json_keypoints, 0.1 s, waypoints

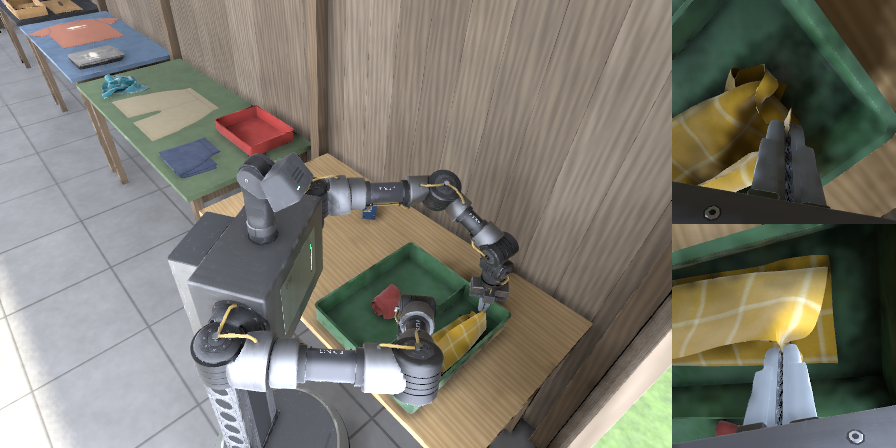R 435 99 113, 12 18 -98, -52 -82 -22, 2. L 623 360 108, 4 4 -100, 100 5 4, 2. Base. Camera 416 -640 1252, -22 72 -66, 95 30 1
{"right": {"points": [420.8, 77.4, 230.2, 440.7, 108.0, 115.4, 429.4, 90.2, 110.7]}, "left": {"points": [618.4, 354.9, 227.5, 633.8, 360.7, 108.1, 611.4, 359.6, 107.3]}, "base": [0.0, 0.0, 0.000]}

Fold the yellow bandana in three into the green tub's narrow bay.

{"right": {"points": [404.4, 94.4, 206.3, 420.8, 119.2, 89.7, 410.2, 102.6, 86.3]}, "left": {"points": [593.5, 368.5, 207.2, 608.1, 374.9, 87.8, 587.5, 373.9, 87.0]}, "base": [-0.1, 0.0, 0.001]}
